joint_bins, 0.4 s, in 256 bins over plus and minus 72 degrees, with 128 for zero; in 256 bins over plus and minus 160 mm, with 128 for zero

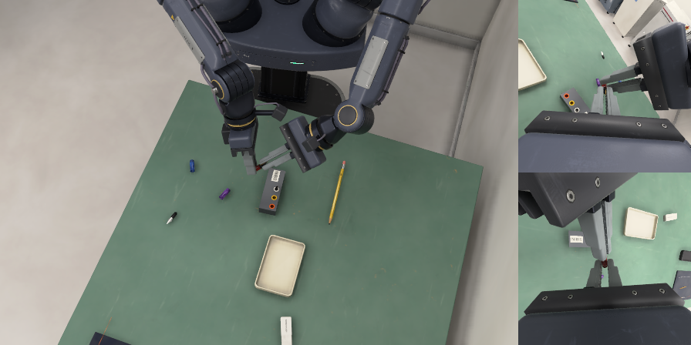R joints -8 45 25 82 -44 46 -48, 586 6 971, 34 23 -91, 93 6 37, 11. L joints -4 38 -2 91 51 42 105, 577 39 984, 29 -76 -58, -69 -59 42, 5. Torso joints 493. Camera 1280 125 2250, -47 -7 -88, -16 99 1

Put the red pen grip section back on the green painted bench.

128 128 128 128 128 128 128 1 123 128 122 128 133 130 162 36 128
